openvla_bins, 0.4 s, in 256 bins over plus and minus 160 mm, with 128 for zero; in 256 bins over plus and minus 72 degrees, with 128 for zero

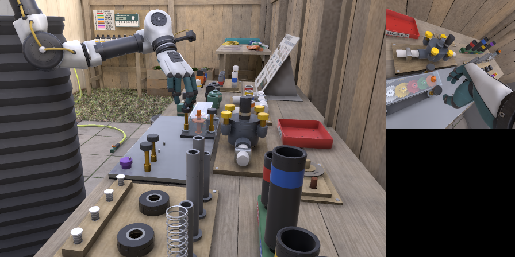R -29 -74 847, 0 94 33, 56 27 -78, 36, tips 14 21 124, 24 73 125, 6 73 125, -10 41 66, -21 39 60. Base. Camera 326, 0 -94 -33

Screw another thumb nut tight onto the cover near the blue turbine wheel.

101 152 60 128 117 124 97 128 128 128 128 128 128 128 128 128 128 128 128 128 128 128 128 128 128
